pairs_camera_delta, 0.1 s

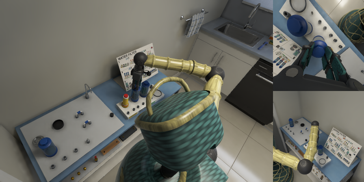R -1 -41 1110, -11 67 73, -34 67 -66, 35. Camera 986, 11 -67 -73

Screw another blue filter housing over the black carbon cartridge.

position x=+0 y=+1 z=+2 rotation rx=+0.0 ry=+0.0 rz=+0.0 grip=-14
